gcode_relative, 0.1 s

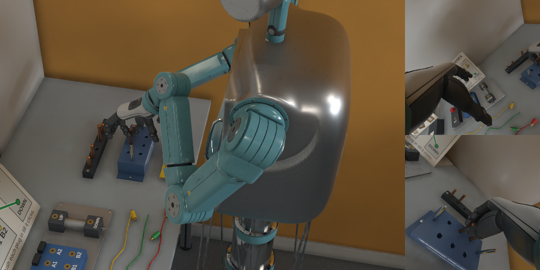R 422 -288 104, 5 -1 -100, 100 -1 5, 1, tips 15 40 124, 24 55 125, 6 56 125. L 346 -23 351, 0 0 -100, -100 0 0, 96, tips 15 12 123, 21 -106 124, 4 -106 125. Base. Camera 13 1217 1565, 9 -72 -69, -99 -16 4

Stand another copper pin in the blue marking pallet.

T1 G91 G1 X0.0 Y0.3 Z-4.9 A0.0 B0.0 C0.0 S0.0
